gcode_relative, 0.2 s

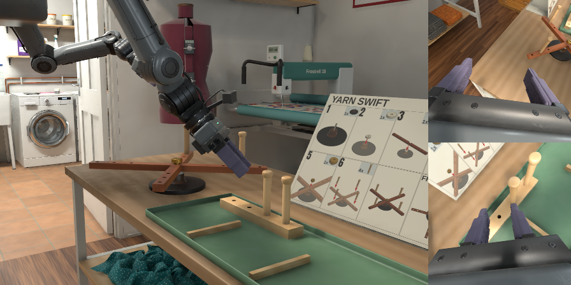R 346 -682 117, 50 -46 -74, -68 -73 0, 40. L 538 83 286, 40 -72 -56, -90 -43 -9, 94. Base. Camera -208 -1422 331, 54 83 -17, 84 -55 0

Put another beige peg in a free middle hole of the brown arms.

T1 G91 G1 X-2.0 Y-30.7 Z-16.6 A0.3 B0.3 C-1.7 S39.7
